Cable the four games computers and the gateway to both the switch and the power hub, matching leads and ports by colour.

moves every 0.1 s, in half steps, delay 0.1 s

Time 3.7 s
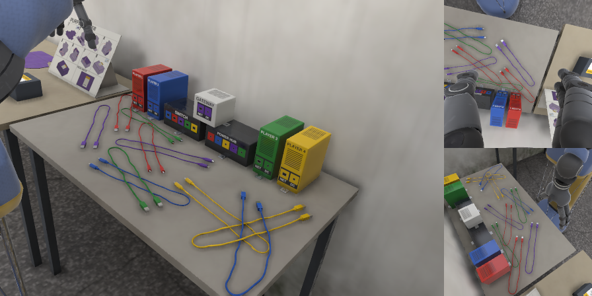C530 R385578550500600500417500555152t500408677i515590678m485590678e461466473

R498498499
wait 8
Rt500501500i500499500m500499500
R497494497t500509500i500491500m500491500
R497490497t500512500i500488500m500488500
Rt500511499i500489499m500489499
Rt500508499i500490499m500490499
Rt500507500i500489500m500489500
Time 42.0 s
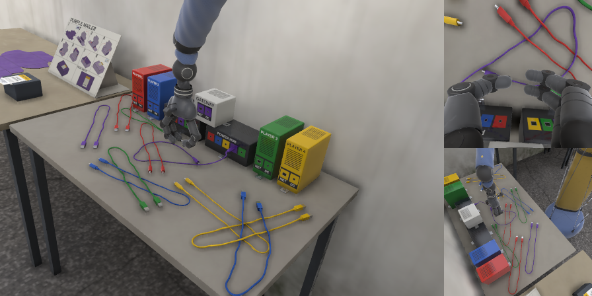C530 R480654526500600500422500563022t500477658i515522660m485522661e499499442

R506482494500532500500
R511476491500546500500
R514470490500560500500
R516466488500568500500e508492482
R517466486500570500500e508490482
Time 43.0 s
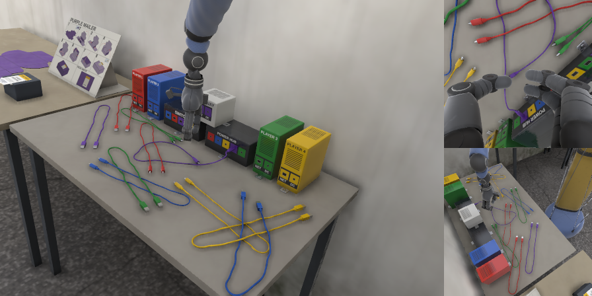C530 R488643521500600500515500599022t500477658i515522660m485522661e503496431

R523510486501564498500
R521510486501554498500
R514506490500540500500
R509504490500526500500e498498506
R502500494500512500500
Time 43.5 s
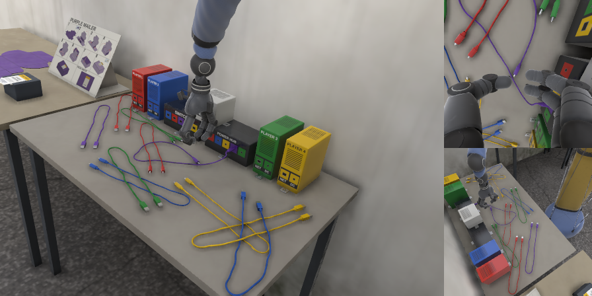C530 R494646518500600500559500580022t500477658i515522660m485522661e504498429

hold
hold
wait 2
R496504501
R492516506
R488534511500502500500
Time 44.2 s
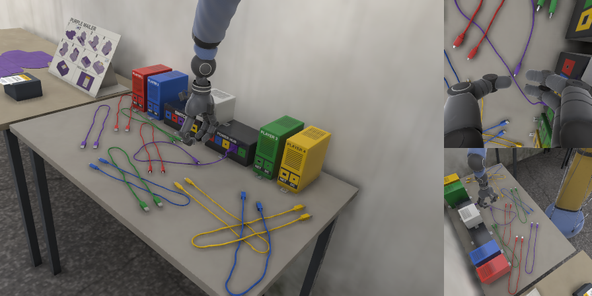C530 R494647518500600500562500579022t500477658i515522660m485522661e504497429

R483546514
R482554511500502500500
R486552510501502498500
R492544504
R496534501
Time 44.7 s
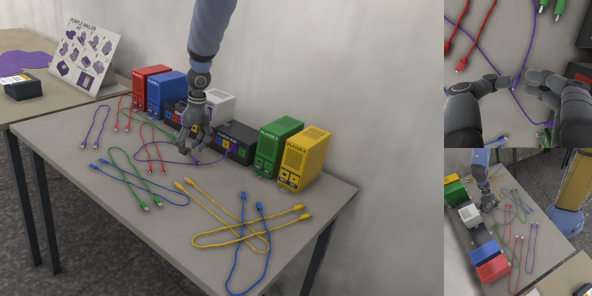C530 R491659522500600500563500578022t500477658i515522660m485522661e500503438

R497520497
R499510497
hold
hold
hold
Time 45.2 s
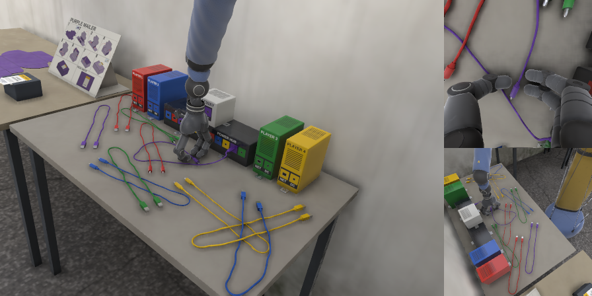C530 R491665522500600500563500577022t500477658i515522660m485522661e499505441

hold
hold
R498498499
hold
R496496499
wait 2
R499496497t500504500i500495499m500495499
R499496496m500494499
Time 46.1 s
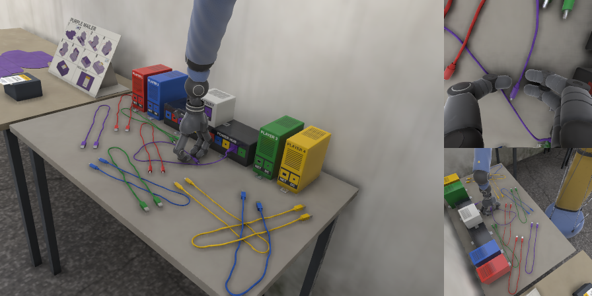C530 R491665522500600500563500578022t500477658i515522660m485522661e499506441

Rt500504500i500495499
Rt500503500i500495500m500495500
Rt500503500i500496500m500495500
Rt500503500i500496500m500495500
Rt500503500i500495500m500495500
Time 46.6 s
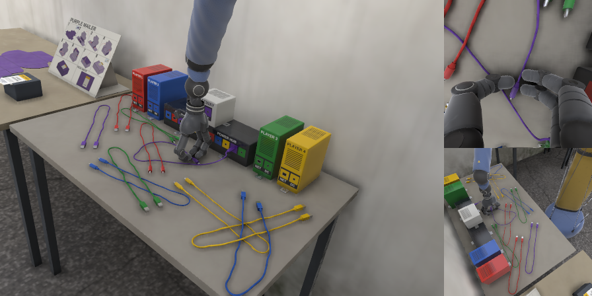C530 R491665522500600500563500578010t500483659i515515660m485515660e499505441

Rt500504500m500495500
Rt500504500i500495500m500495500
Rt500504500i500495500m500495500
Rt500499500i500495500m500499500
Ri500495500m500501500
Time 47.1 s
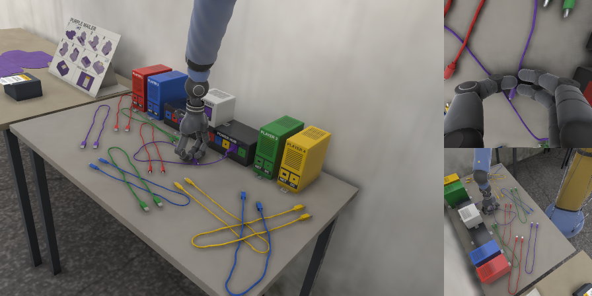C530 R491665522500600500563500578000t500487659i515509660m485508660e499505441

Ri500495500
Rt500505498i500498499m500497499
Ri500500498
Rt500505498i500500498m500496498
R499494497
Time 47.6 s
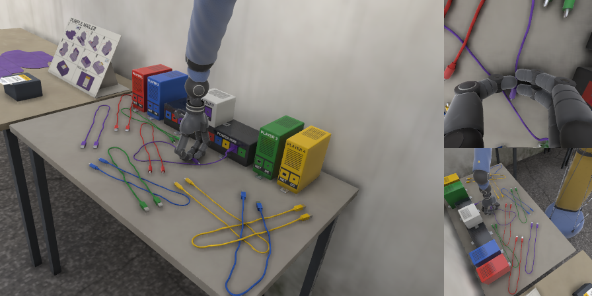C530 R491665522500600500563500578000t500487659i515505660m485508660e499505441

R499490497
R499484497m500497499
R499478497
R498470499t500504498i500498499m500496499
R498464499e503486497
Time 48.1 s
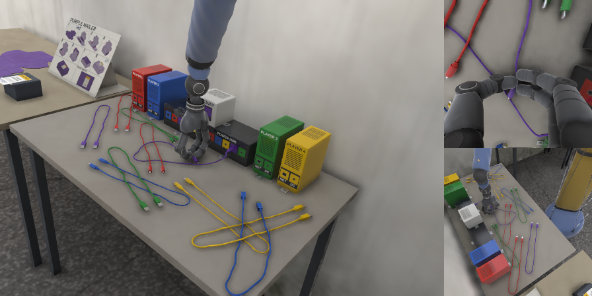C530 R491663522500600500563500578000t500488659i515506659m485507660e500504439

R497462497t500505497i500497499m500496498e504484495
R498460499m500495498
R499466497t500506496i500497498m500495497
R499474497i500496498m500494497
R499484497t500507496
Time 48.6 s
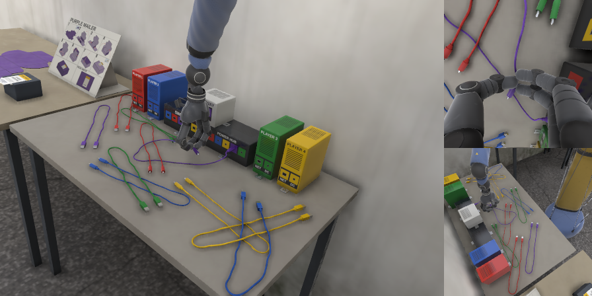C530 R491654522500600500563500578000t500489659i515505659m485507660e501500436

hold
hold
Rt500508495i500496497m500493496
hold
R492490500500496500500t500509495i500495497m500492496
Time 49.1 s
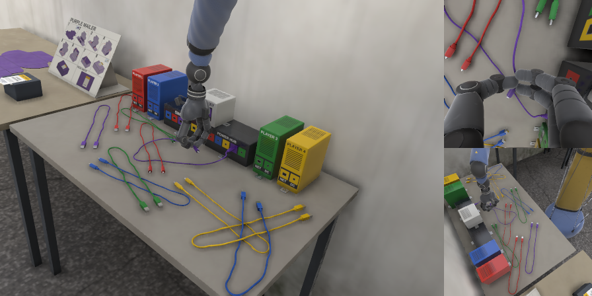C530 R491653522500600500563500578000t500489659i515504659m485507660e502500436

R485484500500488500500t500507496i500496499m500493497
R472470502502472501500
R459458504500456500500i500496498
R443446509499442502500t500508495
R432442516499432502500t500509494i500495496m500491495
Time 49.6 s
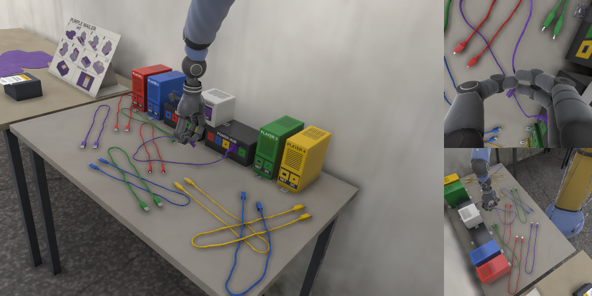C530 R486648523500600501548499588000t500489659i515504659m485507661e502498434

R427446519499426502500t500511493i500493496m500490494e493488523
R423452524500426500500t500512492i500492495m500489493e488484538
R420458529500426500500t500513491m500488493e483492547
R416462533500426500500t500513491i500491495e479498554
R414466534497426501500t500514491e479492554
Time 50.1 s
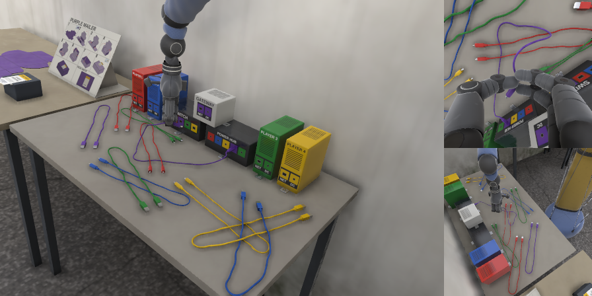C530 R467635529500600501485499599000t500490659i515503659m485507661e500495440

R416466534499426502500t500513492i500492495
R418468535500426500500t500511493i500493496m500490494
R416472533500426500500t500508494i500495497m500491495
R415488530500426500500t500506496i500497498m500493496
R416500528499426502500t500504498i500499500m500495498e461498570
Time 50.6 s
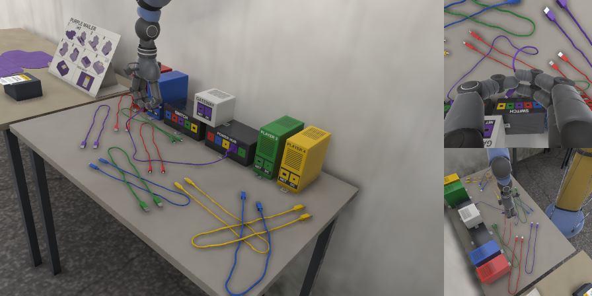C530 R446628538500600500427500568000t500490659i515503659m485507661e494493454

R414514526499426502500
R415526524500428500500
R416534522500426500500
R415532524502426501500i500498499e449512570
R416534522502426501500e444512571
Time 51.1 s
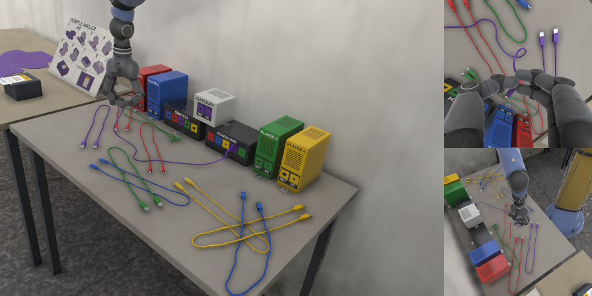C530 R424633546500600499400500508000t500490660i515504660m485506661e484494472

R416534522502426501500e440512571
R416534522500426500500
R416536522500426500500
R418538522501426503500
R420542521501426503500e433516559
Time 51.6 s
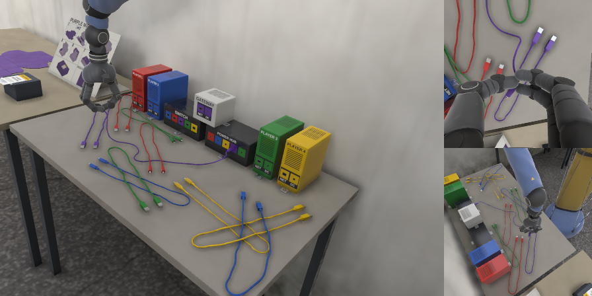C530 R403643553501600499417500444000t500490660i515504660m485506661e468497491

R424546520502426501500e426516561
R426548521502428501500e426520556
R434552517502436501500e431532547
R446550512502446501500e449550528
R462546507502462501500e466554515
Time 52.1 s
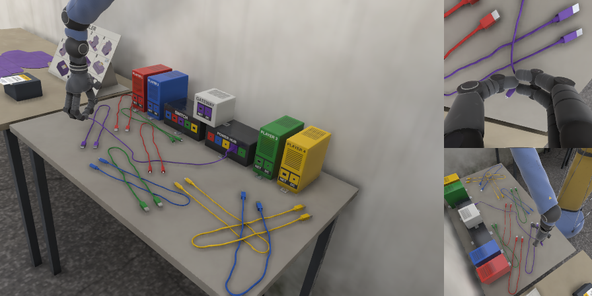C530 R384656559501600499467499406000t500490660i515504660m485506661e449502506

R480538502502478501500e479542506
R489526501t500506496i500497498m500494496
R496516501
R499506497500500500500
R499502497
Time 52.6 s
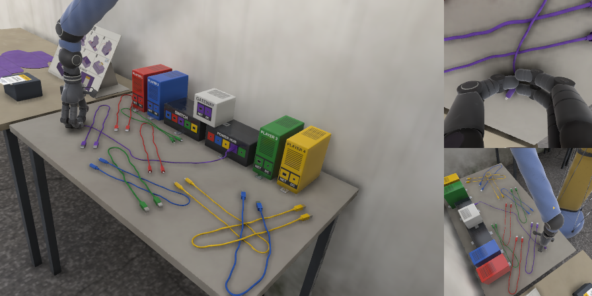C530 R378665560501600500486500401000t500490659i515504660m485507661e444510508

Rt500504498i500498499m500495498
hold
hold
Rt500502499i500501500m500498499
Rt500495499i500509500m500506499
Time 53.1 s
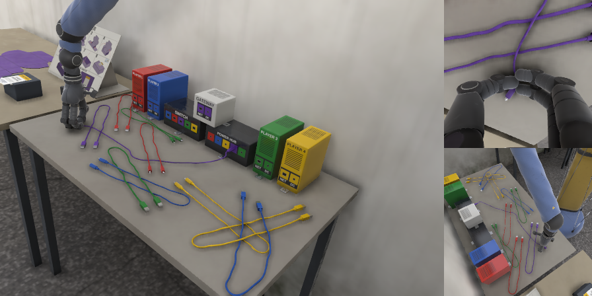C530 R379665560500600500486500401000t500490659i515504659m485507661e444510508

Rt500489500i500516501m500513500
Rt500487500i500515500m500514500
Rt500489501i500511501m500512501
Rt500492501i500506500m500509500
Ri500502500m500506500
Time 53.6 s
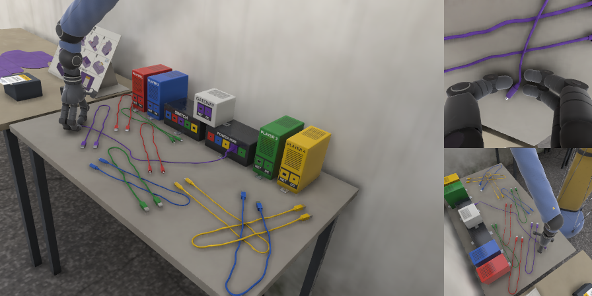C530 R378666560501600499486500401021t500477658i515520660m485520660e444510508

Ri500501500
Rt500498501m500499500
Rt500499501m500500501
R498490499t500504499i500498499m500498499
R498480499t500508497i500495498m500496498
R499464497t500511496i500493497m500493497
